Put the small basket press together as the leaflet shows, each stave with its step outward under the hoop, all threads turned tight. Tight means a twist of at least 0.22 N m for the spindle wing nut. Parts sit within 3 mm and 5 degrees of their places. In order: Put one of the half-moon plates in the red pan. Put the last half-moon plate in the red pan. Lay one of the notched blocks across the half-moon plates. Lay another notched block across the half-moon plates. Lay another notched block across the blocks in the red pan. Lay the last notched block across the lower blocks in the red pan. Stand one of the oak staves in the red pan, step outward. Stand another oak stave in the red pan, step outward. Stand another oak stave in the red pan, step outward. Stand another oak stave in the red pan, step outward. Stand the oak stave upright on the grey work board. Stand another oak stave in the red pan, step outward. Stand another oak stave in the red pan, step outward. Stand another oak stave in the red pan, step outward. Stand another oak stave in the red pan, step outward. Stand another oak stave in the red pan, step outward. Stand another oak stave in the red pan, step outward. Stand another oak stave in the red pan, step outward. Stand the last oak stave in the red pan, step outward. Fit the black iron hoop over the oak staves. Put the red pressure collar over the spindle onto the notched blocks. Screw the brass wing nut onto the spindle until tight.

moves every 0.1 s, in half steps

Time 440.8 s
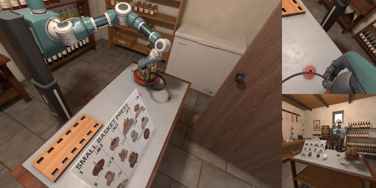C546 R522636428515599495402516512000t517541623i522556625m505555623r490543556l478542551e479563484

R479456572496496498500
R479456572496496498500
R479460576498494496500
R477466578498494496500e452470540
R477470578498494498500e451460532
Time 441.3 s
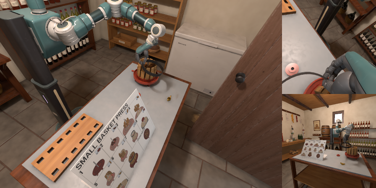C546 R517625448517598493402518507000t517541623i522556624m505555623r490543556l478542551e466557497

R477474580498496498500e452458524
R477484580498496496500e454466522
R478492582498494496500e455482526
R479502576498494496500
R482508565498496498500
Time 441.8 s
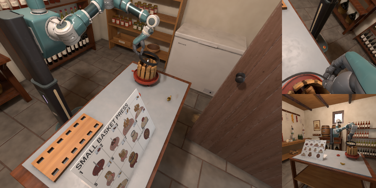C546 R511621470519598492402520502000t517541623i522556624m505555623r490543556l478542551e453550505

R486512543498498498500
R492510521
hold
R496500500
hold
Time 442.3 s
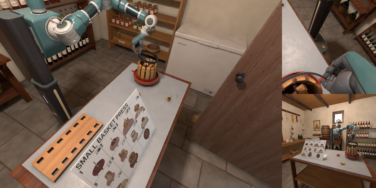C546 R509624478520598491402520501000t517541623i522556624m505555623r490543556l478542551e450552507

hold
hold
hold
R498496498
hold
R498496498
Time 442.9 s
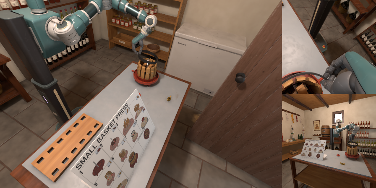C546 R510624478520598492402520501000t517541623i522556624m505555623r490543556l478542551e450552507

hold
hold
R498506498
R500514498
R502518498
R502516496
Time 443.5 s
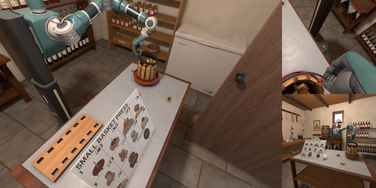C546 R510627478520598492402520501000t517541623i522556624m505555623r490543556l478542551e451553507

R500516496
R498516498500500496500
R498516500
R496518500
R496520500
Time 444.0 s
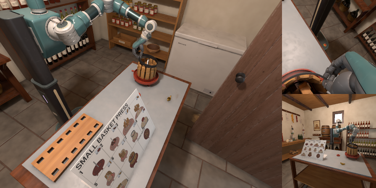C546 R511633477521597492402521501000t517541623i522556624m505555623r490543556l478542551e452556508

R494520499
R494518499
R494516499
R494508499
hold
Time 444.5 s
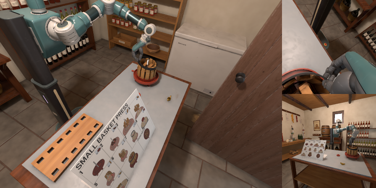C546 R510638477521597492402521501000t517541623i522556624m505555623r490543556l478542551e453559508

hold
hold
R496502500500500500500t501511496i500496499m500495498
R498506500t500501500i500499500m500499500
Rt500499500i500501500m500501500
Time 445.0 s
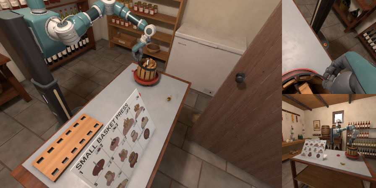C546 R510639477520598492402520501001t517539624i522556625m505554623r490543556l478542551e453559508

Rt500499500i500502500m500502500
R496496500t500499499i500502499m500504500
R496494500t500494500i500505500m500506501r500499502l500499501
R496490498t499490500i501508500m500509501r500498504l500498503
R496484498t499490501i501507501m501507501r500497505l501498506
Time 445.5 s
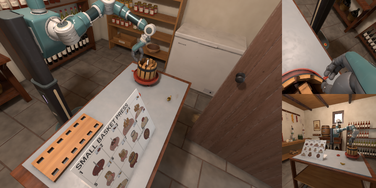C546 R510637477521597492402521501016t516532624i522563625m505563624r490541559l478541553e453559508

R496474498t499493501i501504501m501505501r500499506l500499504
R496466500t499497501i501502501l500500502
R498468500r500500504l500500502
R498478500r500500502
Rr500500502
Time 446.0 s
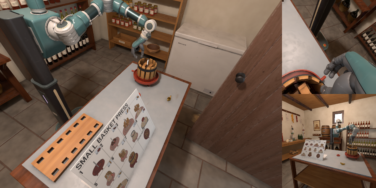C546 R510631477521597492402521501024t515527625i523566626m506566625r490540565l478540558e451556508

R496496500l501500501
hold
hold
R498500482500498502500t500498500i500502500m500502501l500499501
R498502460502498504500t500492500i500508500m500508501
R499508426503498508500t500487500i500513500m500513500
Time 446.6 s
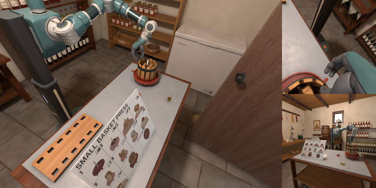C546 R510631472519598493402519500033t515523625i523571626m506571626r490541566l478539559e453555507

R499516398505498513500t500483500i500516500m500517500e563500454
R498532387505498514500t500482500i500517500m500517500
R498550393505496513500i500513500m500513500
R497572405503496510500
R498586415503498510500
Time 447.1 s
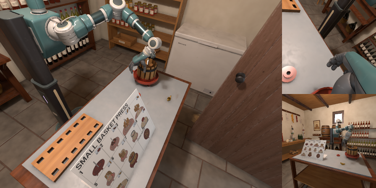C546 R510642447508600497400508498072t515504625i524591626m506591626r490541566l478539559e470560494

R498594417503498510500
R498594417503498508500
R497590423501498506500
R498582436501498506500
R498560458502498504500
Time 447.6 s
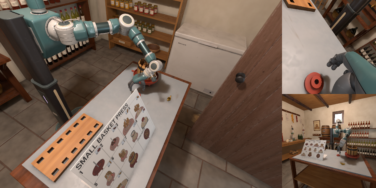C546 R511667427499600500400499496074t515503625i524592626m506592626r490541566l478539559e484578479

R498536478
R497514494
R496502498500500500500
R496498500
hold
R498500500
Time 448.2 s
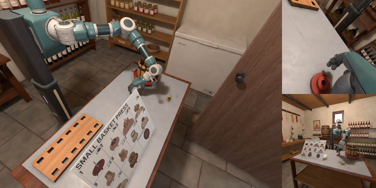C546 R510672424498600500400498496074t515503625i524592626m506592626r490541566l478539559e486582476

R500510500
R500520500
R500528500
R498528498
R498520500
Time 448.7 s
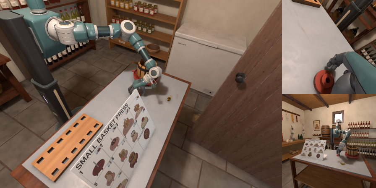C546 R511677424498600500400498496074t515503625i524592626m506592626r490541566l478539559e487586474

R498512500
hold
hold
hold
Rt500503500i500497500m500495500
hold
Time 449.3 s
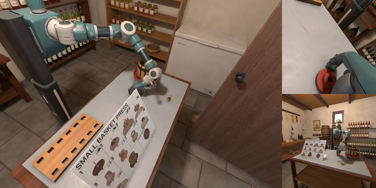C546 R511679424499600500400499496074t515502625i524592626m506592626r490541566l478539559e487587474

Rt500504500
Ri500497500m500495500
Rt500504500m500495500
Rt500504500i500497500m500495500
Rt500505500i500497500m500495500
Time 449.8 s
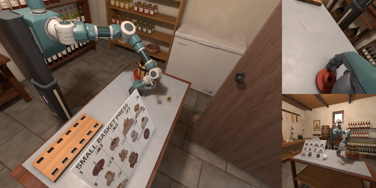C546 R511679424499600500400499496066t515504624i523586626m506584626r490541566l478539559e487587474

Rm500495500
Rt500505500i500497500m500495500
Rt500505500i500496500m500500499
Rt500505500m500501500
Rt500506500i500496500
Ri500495499
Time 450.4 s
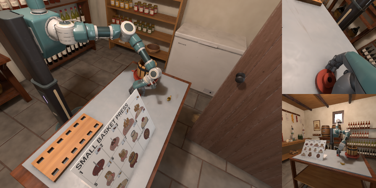C546 R511679424499600500400499496059t514507624i523581626m506582625r490541566l478539559e487587474

Rt501506500
Rt501506500i500501500
Ri500502500
Rt501506500
Rt500506500
hold
Rt500501500
Rt501507500i500497500m500497499
Rt501514499i500494500m500493499r500500497l501501498
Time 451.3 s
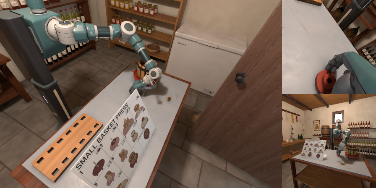C546 R511679424499600500400499496054t515511624i524579625m506581625r490541566l478539559e487587474

Rt501520498i499491499m500491498
Rr500500497l501501497
Rt501520498i499491499m500492499r500500497
Rl500500498
Rt502520497r500500497l500500498
Rr500500497l500500498
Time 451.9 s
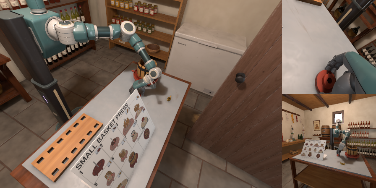C546 R511679424499600500400499496050t515513625i524577625m506578625r490541560l479540555e487587474

hold
Rr500501497l500501498
hold
hold
Rr499501499l500501498
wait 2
Rr500501499
R494498499
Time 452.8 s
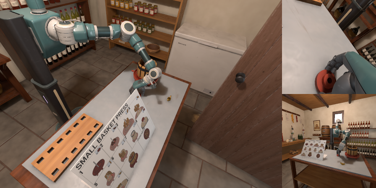C546 R511679424499600500400499496050t515513624i524577625m506578625r490542556l478542551e487587474

R494494499
R496484502
R498474502500498500500
R501456512500492500500
R507428529500482500500
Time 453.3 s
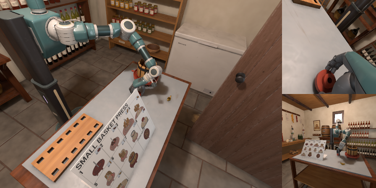C546 R511675424498600500400498495050t515513624i524578625m506579625r490543556l478542551e486583476

R514406545500472500500
R517394556500466500500
R519392560500462500500
R520392562500462500500
R522394564498460500500
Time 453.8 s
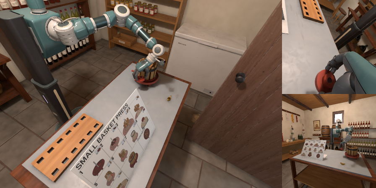C546 R517647440499600500407499463050t515513624i524578625m506579625r490543556l478542551e475567491

R524400570500456500500
R525414581500450500500
R530432593500442500500
R533456597500440500500
R532478593500444500500t500518498m500491498
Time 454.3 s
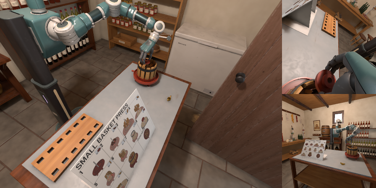C546 R524627462499600499435498424050t515513624i524578625m506579625r490543556l478542551e462559502

R524496570500456500500e480506516
R512504541500472500500
R505504516500486498500
R499502506
hold
